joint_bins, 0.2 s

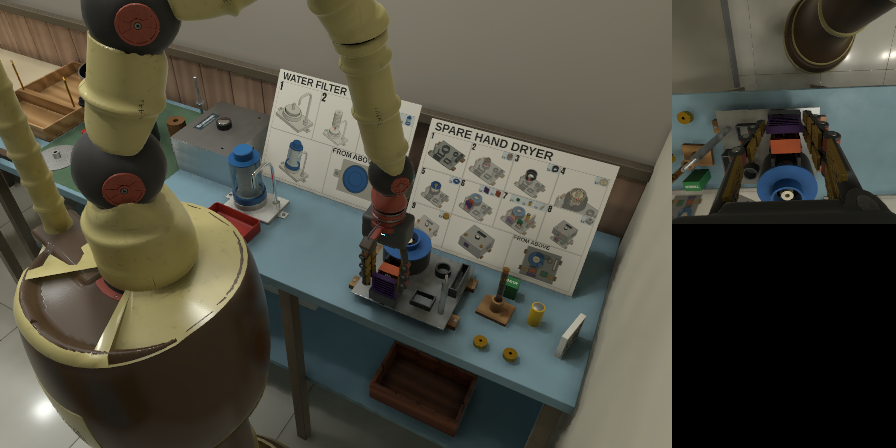R joints 27 18 49 98 1 13 -41, 419 -198 94, 0 0 -100, -22 98 0, 61. Torso joints 426. Base. Camera -236 -666 969, 55 50 -67, 66 -75 -2

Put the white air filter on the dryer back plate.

127 116 124 136 122 135 134 123 128 128 128 128
